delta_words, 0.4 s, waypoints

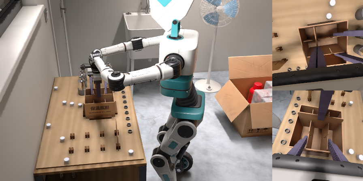R -246 1038 1702, 8 81 -58, -99 0 -13, 78. L -234 1002 1616, 0 100 0, -13 0 99, 2. Base. Camera 1145, 0 51 86, 100 0 0

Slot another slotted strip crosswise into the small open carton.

R right 0 tipaway 0 L down 28 cw 1 close 2 B500500500
